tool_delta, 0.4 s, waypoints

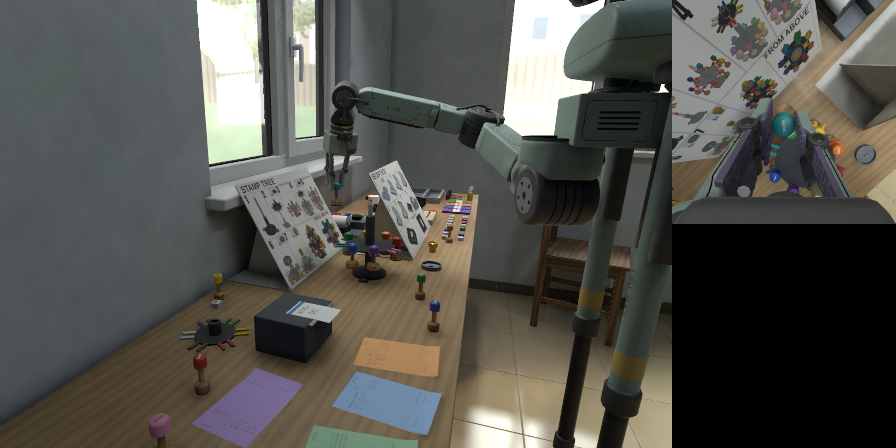R 0 185 1202, -10 96 25, 92 -1 39, 23. Base. Camera 436, 0 25 97, 100 0 0

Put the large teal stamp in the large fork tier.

R500500500500500500477 B499513500
